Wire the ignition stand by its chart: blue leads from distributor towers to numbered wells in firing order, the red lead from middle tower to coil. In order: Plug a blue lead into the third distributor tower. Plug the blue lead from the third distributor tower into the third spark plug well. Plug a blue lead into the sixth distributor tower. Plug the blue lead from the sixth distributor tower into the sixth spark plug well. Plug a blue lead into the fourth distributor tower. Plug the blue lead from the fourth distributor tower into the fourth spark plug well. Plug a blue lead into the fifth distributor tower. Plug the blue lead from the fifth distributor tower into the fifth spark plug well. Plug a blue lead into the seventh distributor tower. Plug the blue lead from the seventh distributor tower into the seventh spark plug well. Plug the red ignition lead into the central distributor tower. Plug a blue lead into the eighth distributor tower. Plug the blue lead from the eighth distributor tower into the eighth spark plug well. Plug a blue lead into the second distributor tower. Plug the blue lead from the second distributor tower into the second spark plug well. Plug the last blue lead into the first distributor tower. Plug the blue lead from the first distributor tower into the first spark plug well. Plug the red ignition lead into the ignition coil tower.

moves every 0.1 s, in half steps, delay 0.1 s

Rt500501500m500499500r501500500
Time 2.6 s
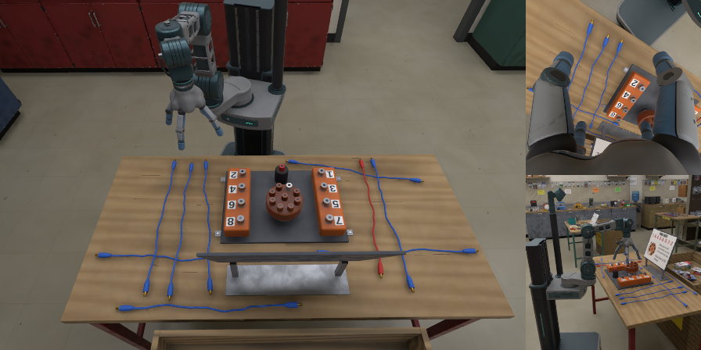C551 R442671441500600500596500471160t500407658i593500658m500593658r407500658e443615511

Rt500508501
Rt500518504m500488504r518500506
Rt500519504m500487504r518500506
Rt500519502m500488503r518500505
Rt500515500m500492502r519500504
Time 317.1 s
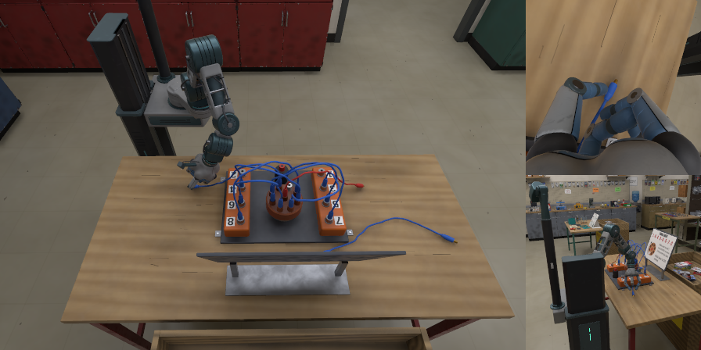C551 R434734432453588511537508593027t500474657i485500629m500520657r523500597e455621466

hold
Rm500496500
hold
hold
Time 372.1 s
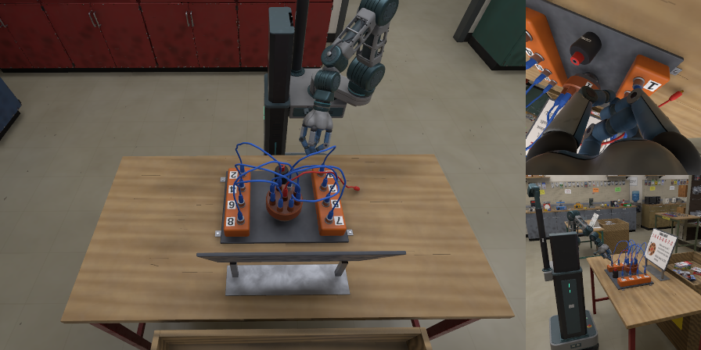C551 R548708445485586451589490455000t500492657i485500630m500505650r523500597e596608516

R597524486523538491500
R592532475523540491500
R586538467524538490500
R583542461527536490500
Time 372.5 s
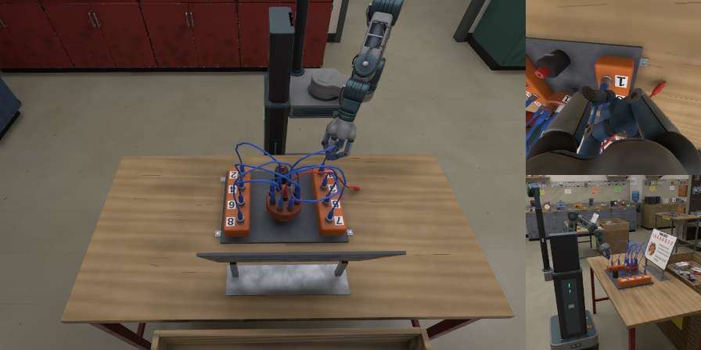C551 R568713442481594471572493431000t500492657i485500630m500505650r523500597e603608515

R582544460528530488500
R580546458527526487500
R577546458521520487500
R576544460517514489500
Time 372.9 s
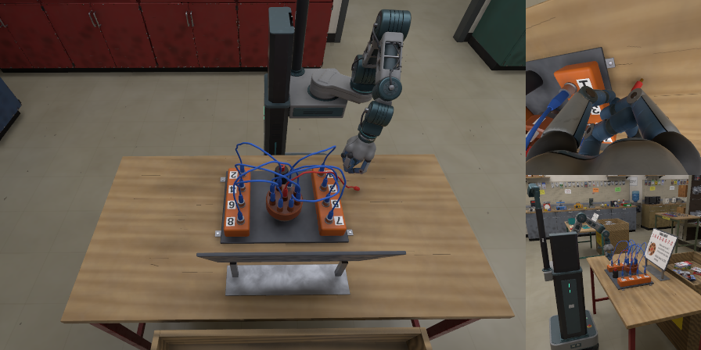C551 R583722435484598492557502418000t500492657i485500630m500505650r523500597e604615497

R568536465510508493500
R555530473504502496500
R531516486
R510506496
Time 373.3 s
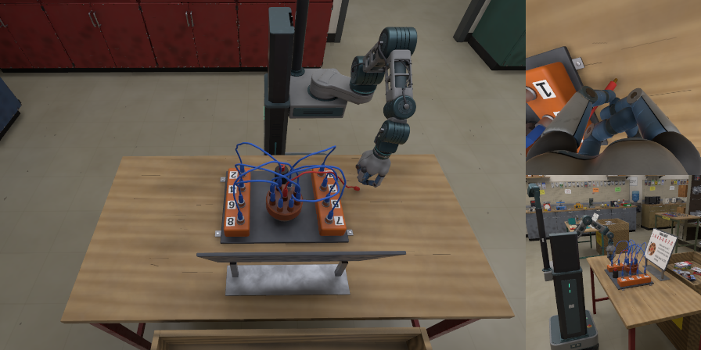C551 R598730427489599502551507414000t500492657i485500630m500505650r523500597e607622484

hold
hold
hold
Rt500494499m500510506
Rt500490499
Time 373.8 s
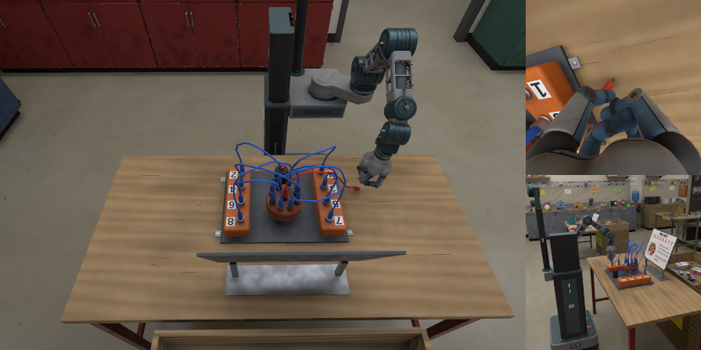C551 R598730427490599501551506414000t500492657i485500630m500505650r523500597e608623484

Rt500489499
Rt500486501m500507504
hold
hold
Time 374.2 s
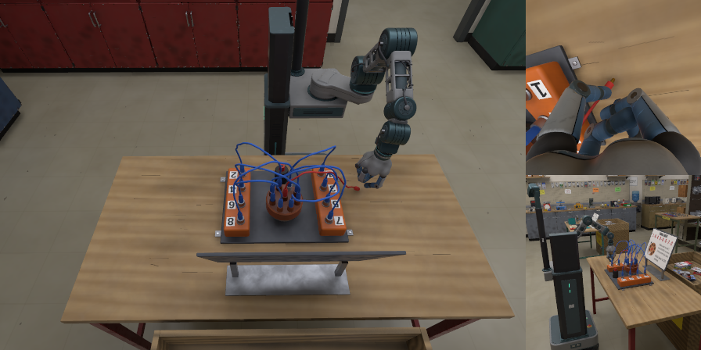C551 R598730427490599501552506415014t500480656i485500630m500514656r523500597e608622484

hold
hold
hold
R491520497
R484538496501498499500
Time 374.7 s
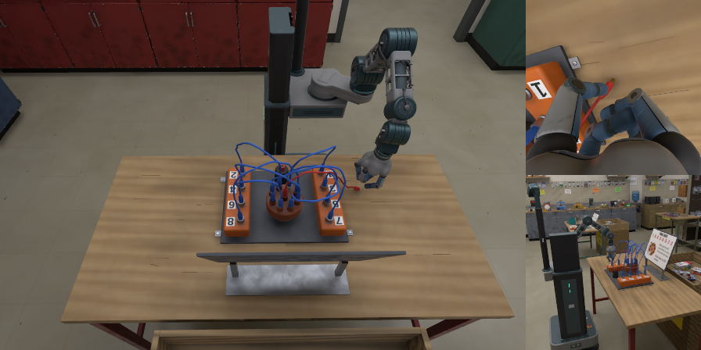C551 R598730427490599501552506415023t500474657i485500630m500516657r523500597e608622484

R480542495
R484534496500498500500
R492524500
R497516500
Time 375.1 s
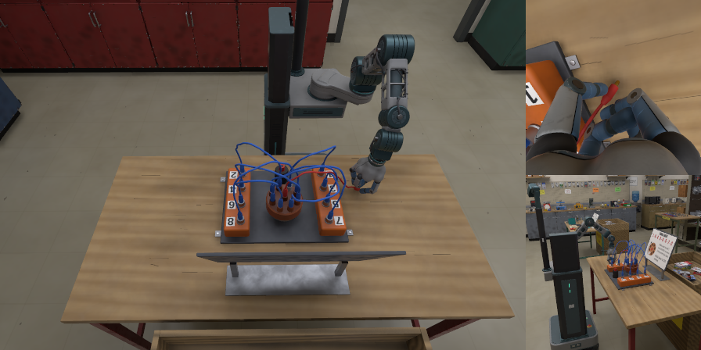C551 R595738426490600502553506415023t500474657i485500630m500516657r523500597e606626479

hold
R500502500
hold
hold
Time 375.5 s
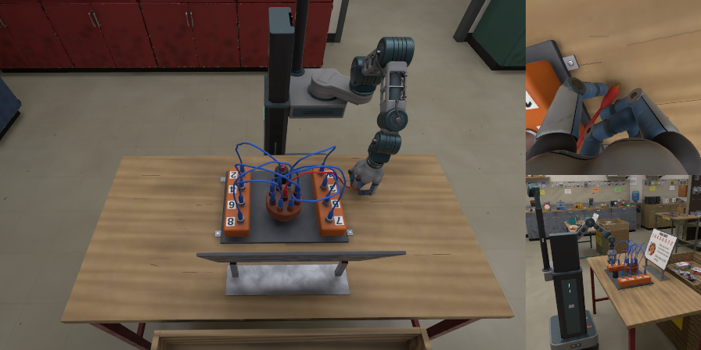C551 R595740426490599501553506415023t500474657i485500630m500516657r523500597e605627478

Rt500512501m500484491
Rt500514499
Rt500515497m500485491
Rt500520493m500485490
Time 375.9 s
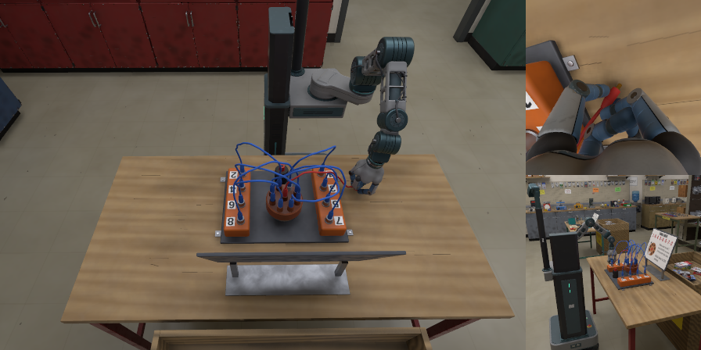C551 R595740426490599501553506415012t500479659i485500630m500510654r523500597e605627478

Rt500521492
hold
Rt500517492m500482489
Rm500481488
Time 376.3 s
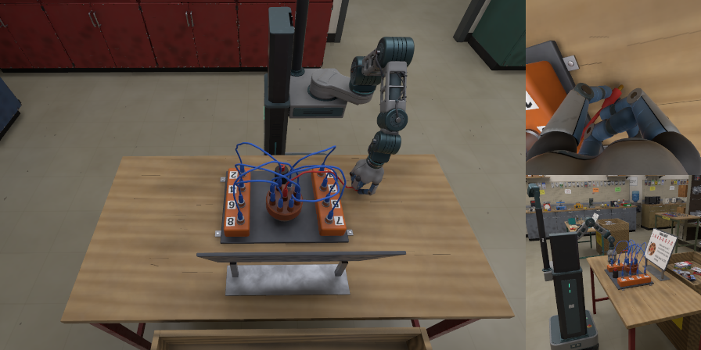C551 R594740426490599501553506415010t500483660i485500630m500512655r523500597e605627478

Rm500480488
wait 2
Rt500523488m500485491
Rt500525487
Rt500524487
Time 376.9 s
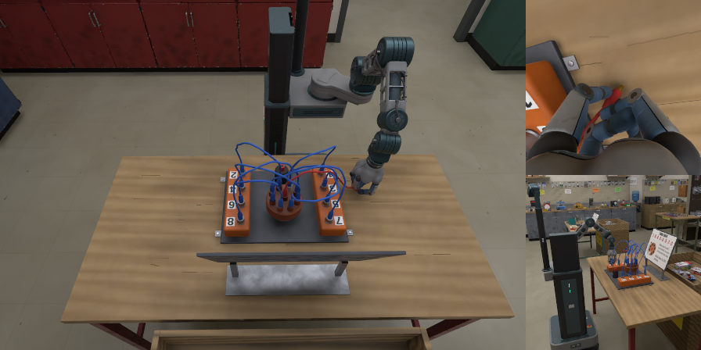C551 R594740426490599501553506415010t500484659i485500630m500514655r523500597e605627478

Rt500521488m500480488
Rt500517490m500476486
Rt500516491m500474485
hold
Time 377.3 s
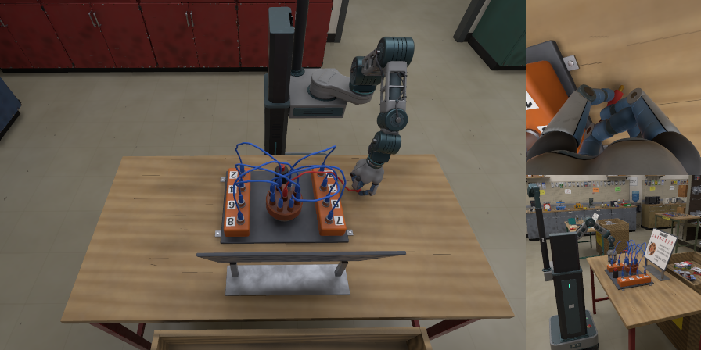C551 R595740426490599501553506415010t500489658i485500630m500519657r523500597e605627478

hold
hold
R500488500
R499470501
R489444500
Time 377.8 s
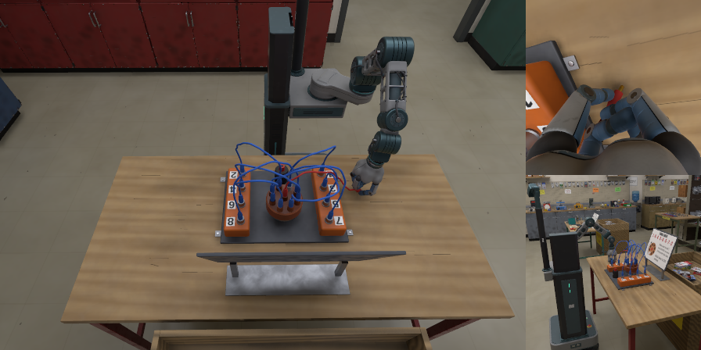C551 R595739426490599501553506415010t500489658i485500630m500518657r523500597e605626478

R476424499
R467406499497498500500
R465398502496496499500
R463394503494496497500
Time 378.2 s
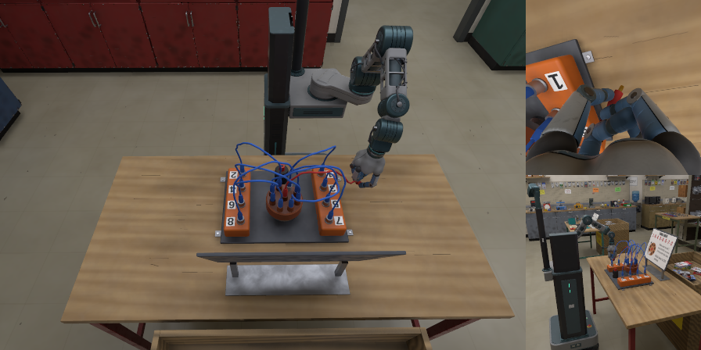C551 R590724426490600500553505416010t500489658i485500630m500518657r523500597e604620485

R460394503493496499500
R459394505491494497500
R459394507491492497500
R455396509490490499500
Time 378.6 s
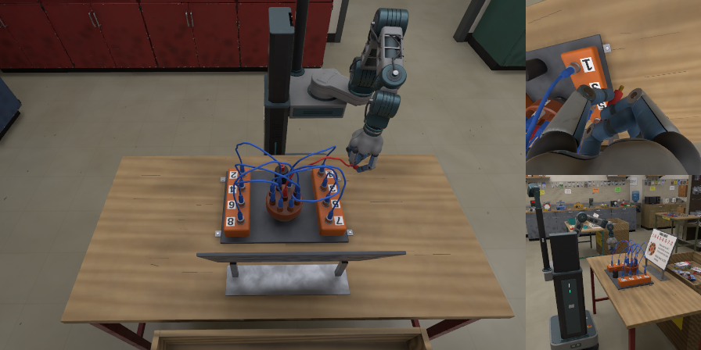C551 R584705426491599495556501417010t500489658i485500630m500518657r523500597e601612497

R452398509489490497500
R448400510490488496500
R441404512491484497500
R434410511494482500500
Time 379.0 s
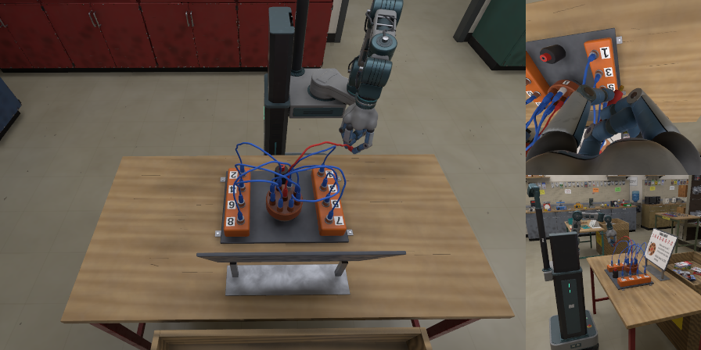C551 R573680429494599485563492422010t500489658i485500630m500518657r523500597e598608507

R428416513499482501500
R417428514503480503500
R408440514504478504500
R410462515506480506500
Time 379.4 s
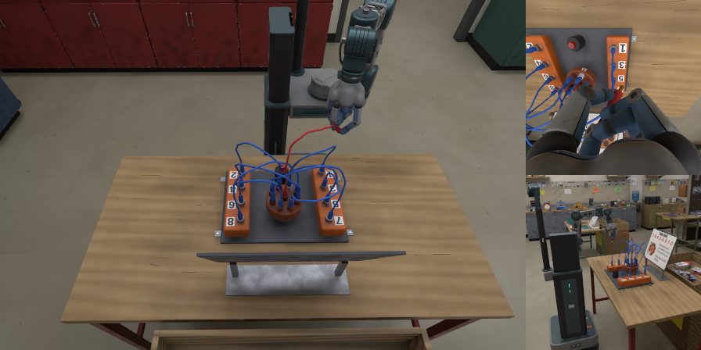C551 R560664431495598482571491431010t500489658i485500630m500518657r523500597e592607507

R418480515504484507500
R452494509503490506500
hold
hold
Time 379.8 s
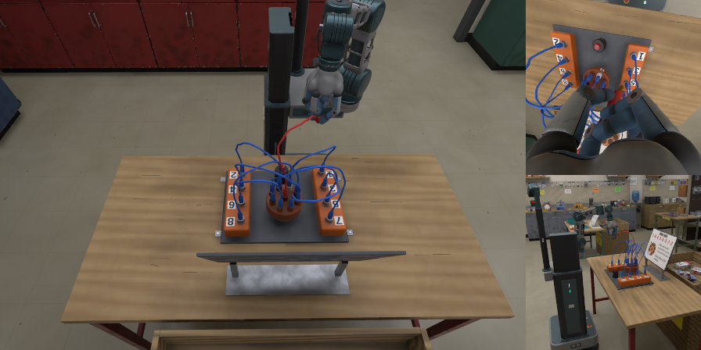C551 R543656435493599484580496440010t500489658i485500630m500518657r523500597e583608503

hold
hold
R469504506497494506500
R437514516493488510500
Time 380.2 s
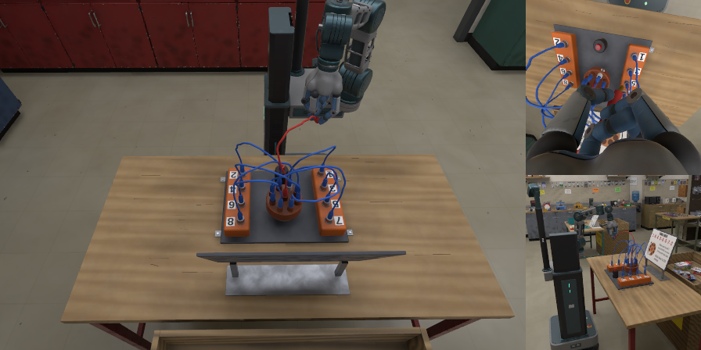C551 R542656435493599485581497441010t500489658i485500630m500518657r523500597e583608503

R421532526485484516500
R415546532475484520500
R427564535466486523500
R441578532459488522500
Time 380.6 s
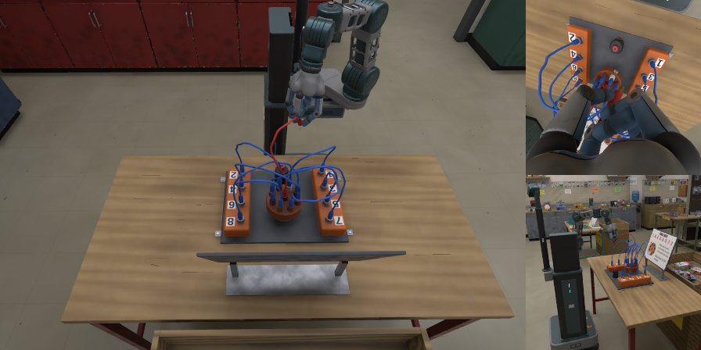C551 R527663439486595473587499450010t500489658i485500630m500518657r523500597e586609507

R458590526456490519500
R471596521455492517500
R485602516458492515500
R494606511462494510500
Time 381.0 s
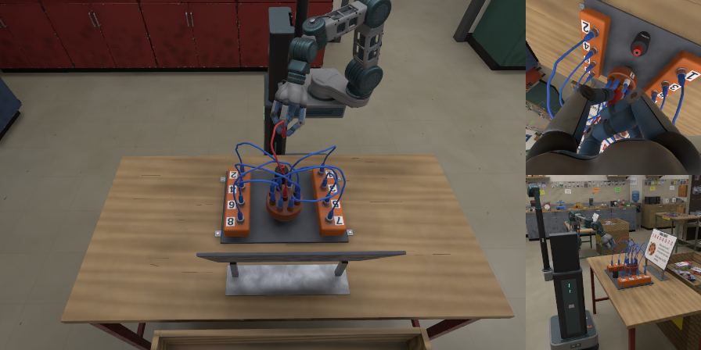C551 R517681444477581445591497458010t500489658i485500630m500518657r523500597e590608515

R500600506470496507500e439516491
R506590500479498504500
R507576493487498504500
R508562494493500501500
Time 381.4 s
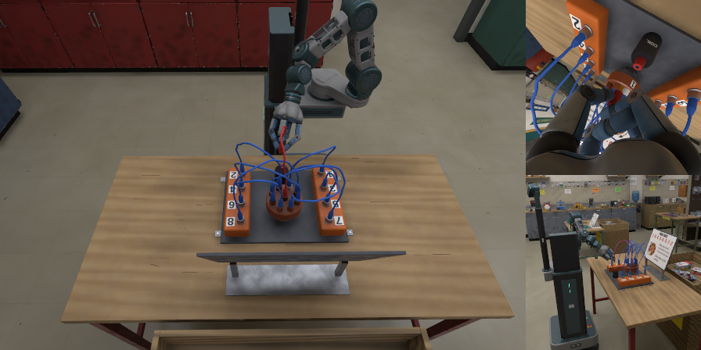C551 R516698445475567430592494462010t500489658i485500630m500518657r523500597e578611514

R508546494
R507536493
R507522496500500500500
hold
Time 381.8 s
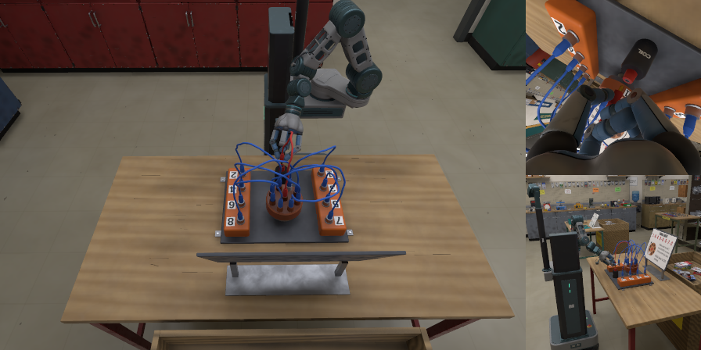C551 R518711443475563427593494463010t500489658i485500630m500518657r523500597e570616512

hold
hold
hold
hold
R499500499501496504500
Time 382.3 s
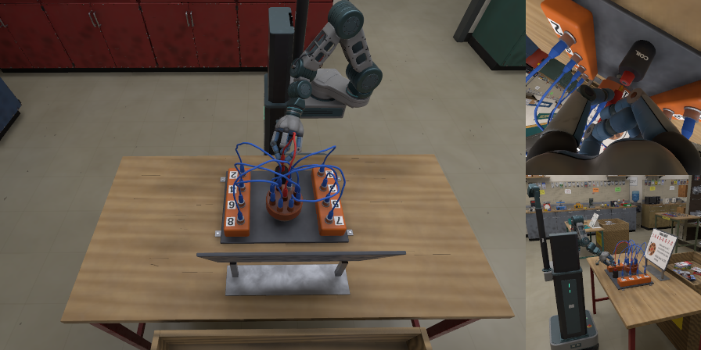C551 R518712443475563426593494463010t500489658i485500630m500518657r523500597e570616512

R499502499503492506500
R500504500503494506500
R500506500
R500510500
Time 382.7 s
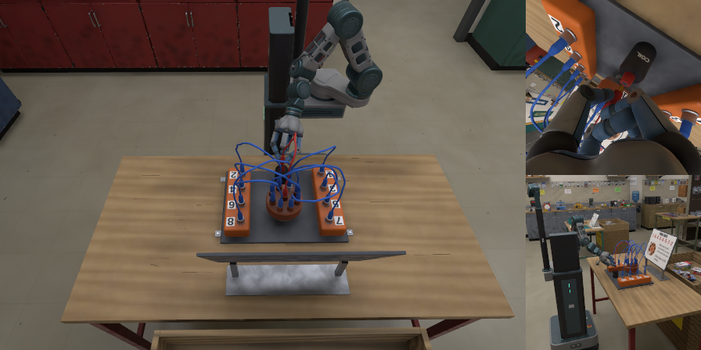C551 R518713443475563427594497466010t500489658i485500630m500518657r523500597e569616512

R500512500
R500512500
R501512501
R500512500
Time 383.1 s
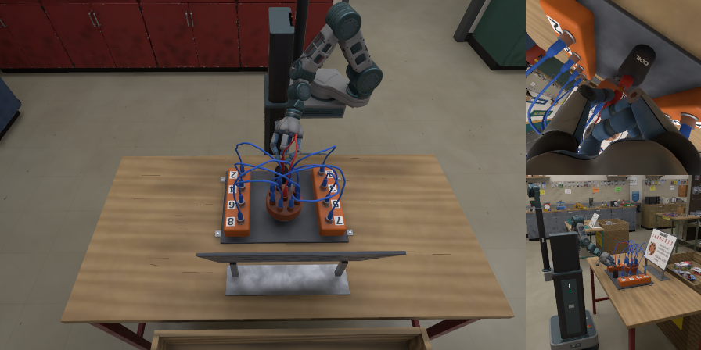C551 R518714443475563426594498466010t500489658i485500630m500518657r523500597e568617512

hold
hold
hold
R500510500
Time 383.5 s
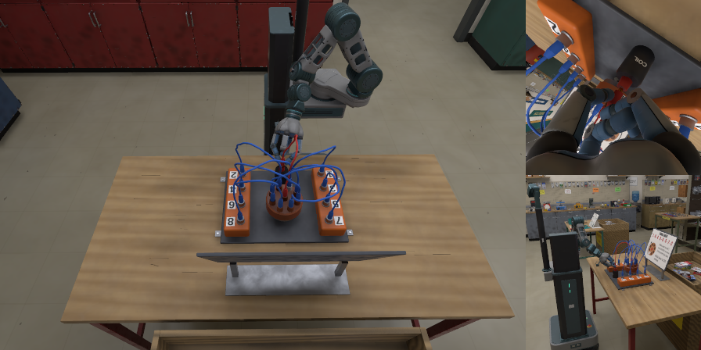C551 R519715443475563426594497466010t500489658i485500630m500518657r523500597e567618511

R500516500
R497520500
R499524501
R500528500
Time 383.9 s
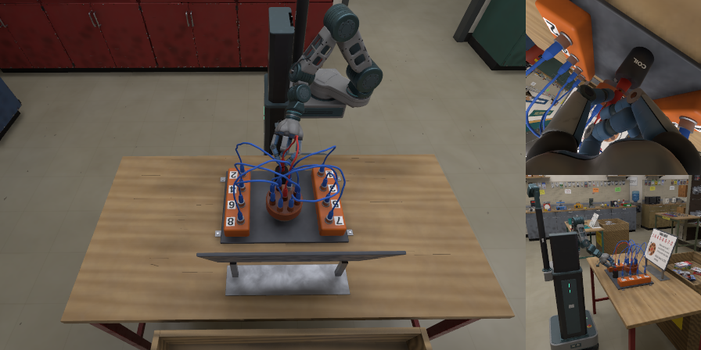C551 R518717443475562426594497466010t500489658i485500630m500518657r523500597e566619511

R500526500
R500520500
R500516500
hold
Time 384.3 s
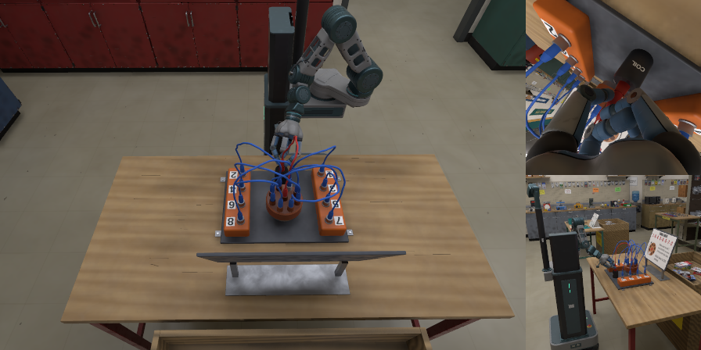C551 R518718443475562425594497466010t500489658i485500630m500518657r523500597e565620511

hold
R500506500
R500496500
R500496500
